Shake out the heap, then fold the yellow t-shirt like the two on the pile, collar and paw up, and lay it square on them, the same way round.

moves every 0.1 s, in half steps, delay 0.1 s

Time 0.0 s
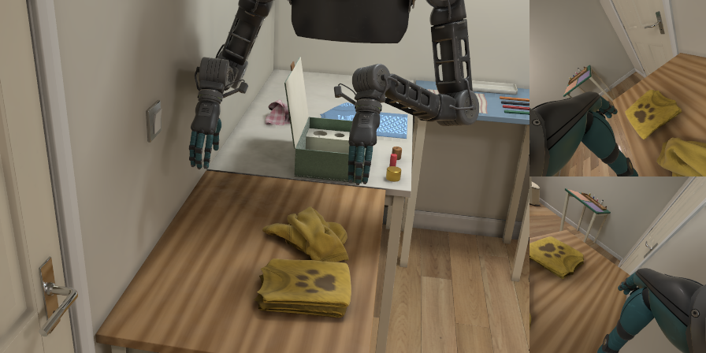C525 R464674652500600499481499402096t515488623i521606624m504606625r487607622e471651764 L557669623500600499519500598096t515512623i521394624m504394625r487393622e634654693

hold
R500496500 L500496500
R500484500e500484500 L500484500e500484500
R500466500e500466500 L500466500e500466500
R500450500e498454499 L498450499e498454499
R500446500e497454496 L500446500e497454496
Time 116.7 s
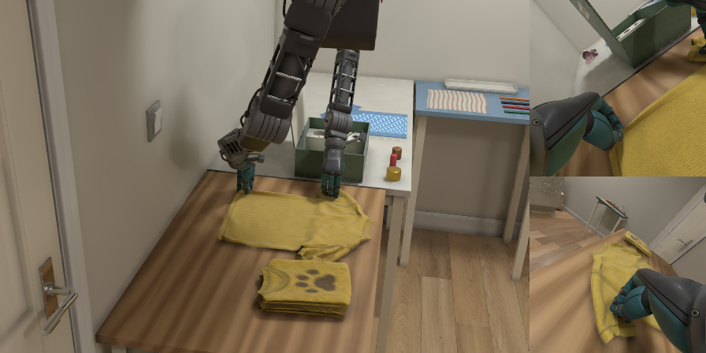C525 R556733715499600494480494402000t514550623i522552626m505549625r487547622e568614792 L486733713499600496480496402000t515452621i523443625m504445624r488447622e502637619

hold
hold
R499502502504502497500t505528484i497479490m500491495r500501500
R499498502505506496500t503514493i498488494m500495497r500502500
R498492499508512493500t502490501i500506500m500508500r500507499
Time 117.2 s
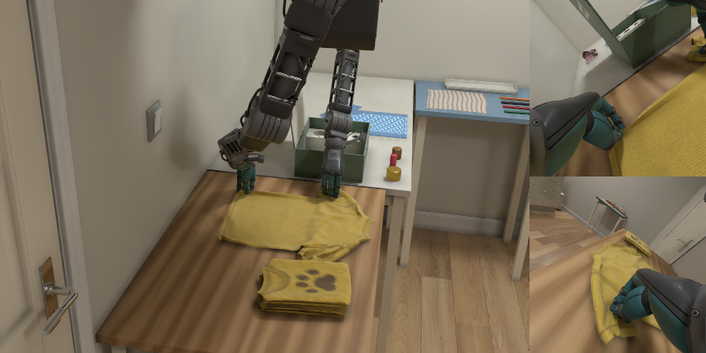C525 R556733715499600495480495402000t514550623i522552626m504549625r487547622e567614792 L486733713499600496480496402000t516452621i524443625m503445624r488448622e502637619

R501486498513518489500t502486502i500508501m500508501r500507500
R497482496514520487500t501482502i500509500m500509500r500510500
R499484497515520485500t500488502i500504500m500507501r500508501
R500486496515520485500t500489500i499507499m501510500r500509500
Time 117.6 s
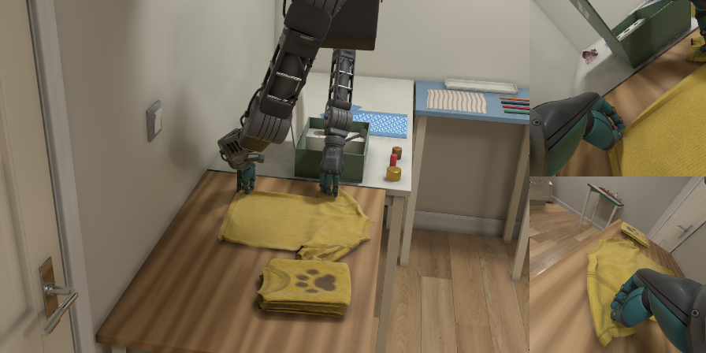C525 R555730715507600503467505406008t515536624i522560626m504557625r487556621e562613794 L486733713499600496480496402000t516452621i524443625m503445624r488448622e502637619

R499488497515520485500t500496500i499503499m500506500
R501490498512522491500t500492500i499507500m500509500r500510500
R503494499506524497500t500497500i500503500m500503500r500504500
R504496500503526504500t500492500i500507500m500507500r500508500
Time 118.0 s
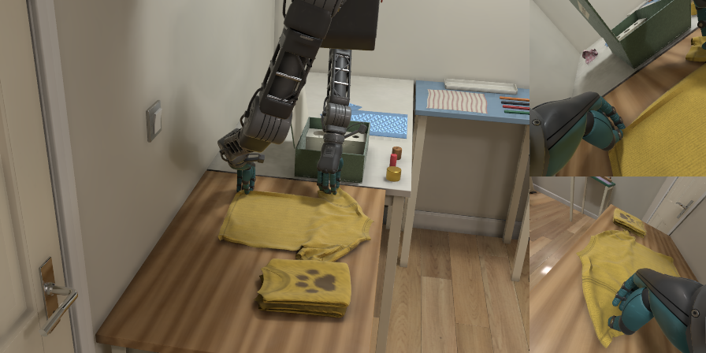C525 R556727715516598511455517413024t515528625i521566626m504567625r487567622e563613794 L486733713499600496480496402000t516452621i524443625m503445624r488448622e502637619

R503498504501528507500t500498500i500502500m500502500r500502500
R504498505502528508500t500493500i500507500m500507500r500507500
R506498506502528508500t500499500i500502500m500502500r500502500e552492485
R504498505501528510500t500492500i500507500m500507500r500507500
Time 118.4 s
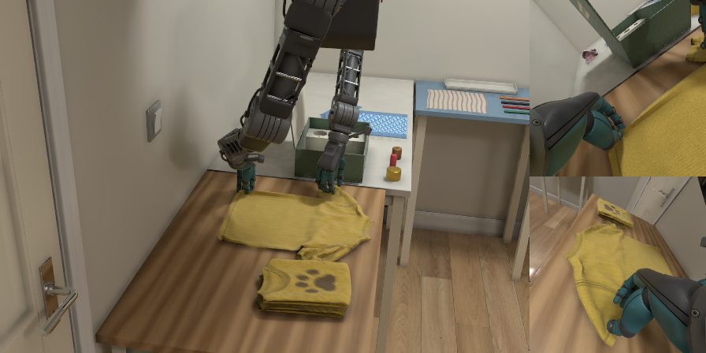C525 R556727716514599509438516423035t515522625i521572626m504572625r487572622e574611792 L486733713499600496480496402000t516452621i524443625m503445624r488448622e502637619

R505498507500528509500t500498500i500502500m500502500r500502500
R505500507501524507500t500493500i500506500m500506500r500506500
R504500505502518505500
R502500501500512504500
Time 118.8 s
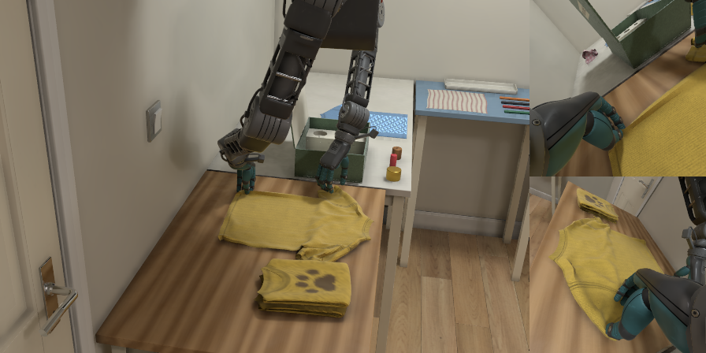C525 R557727717510599507425512435045t515517625i521577626m504577625r487577622e582609789 L486733713499600496480496402000t516452621i524443625m503445624r488448622e502637619

hold
hold
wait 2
R500500500502500501500
R502504501500504504500
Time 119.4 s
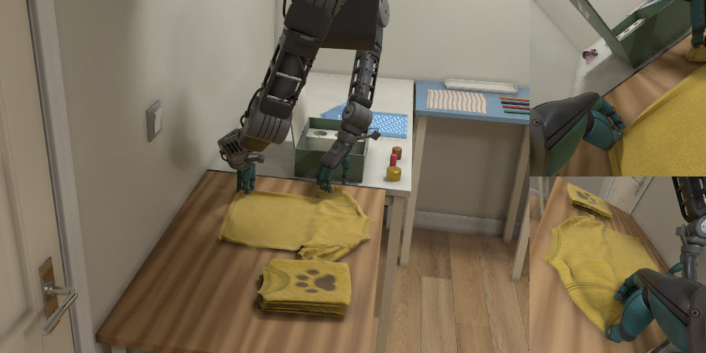C525 R557727717508599506422511438050t515514625i521579626m504579625r487580622e584609788 L486733713499600496480496402000t516452621i524443625m503445624r488448622e502637619

R503506502499506511500
R507510504497510519500
R505512503495512522500
R505512503496512520500
